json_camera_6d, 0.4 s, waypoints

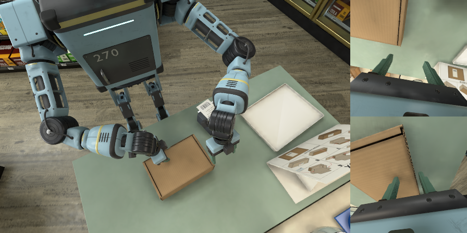R -49 163 862, 30 34 89, -46 -77 45, 52. L 188 152 774, 19 65 74, 88 -44 16, 80. Base. Camera 1703, -7 -47 -88
{"right": {"position": [-0.049, 0.163, 0.862], "rotation": [-0.837, 0.542, 0.073, -0.459, -0.768, 0.447], "gripper": 0.052}, "left": {"position": [0.188, 0.152, 0.774], "rotation": [-0.432, -0.619, 0.656, 0.882, -0.444, 0.161], "gripper": 0.080}, "base": [0.000, 0.000, 0.000]}

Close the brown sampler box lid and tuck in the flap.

{"right": {"position": [-0.050, 0.154, 0.845], "rotation": [-0.837, 0.542, 0.072, -0.459, -0.768, 0.448], "gripper": 0.036}, "left": {"position": [0.189, 0.152, 0.774], "rotation": [-0.432, -0.619, 0.656, 0.882, -0.444, 0.161], "gripper": 0.080}, "base": [0.000, 0.000, 0.000]}
